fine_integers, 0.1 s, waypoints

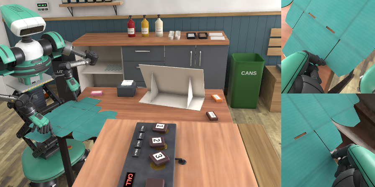R 489 -321 20, -21 -8 -97, 89 41 -23, 73, tips 15 -12 123, 14 108 123, 6 43 74, -10 40 66, -21 39 60. L 297 86 37, -42 16 -89, -89 11 44, 72, tips 15 12 123, 14 -106 123, 6 -44 74, -10 -40 66, -21 -39 60. Base. Camera 1643 -1019 814, -51 75 -43, 84 54 -5
48867,-32092,2005,-16174,-25198,2764,7273,1508,-1230,12298,1446,10753,12289,596,4333,7413,-989,3980,6640,-2125,3867,6008,29741,8646,3715,18710,-21664,-5956,7209,1508,1230,12298,1410,-10580,12348,602,-4377,7427,-989,-4030,6632,-2143,-3886,5958,0,0,0

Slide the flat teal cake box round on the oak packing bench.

50481,-30984,1961,-15942,-25290,2996,7342,1492,-1200,12307,1740,10673,12366,598,4332,7403,-992,3988,6617,-2104,3866,6004,28083,7418,3493,18510,-21658,-6058,7345,1510,1202,12308,1847,-10931,12301,602,-4313,7456,-995,-4032,6611,-2163,-3852,6006,49,10,0
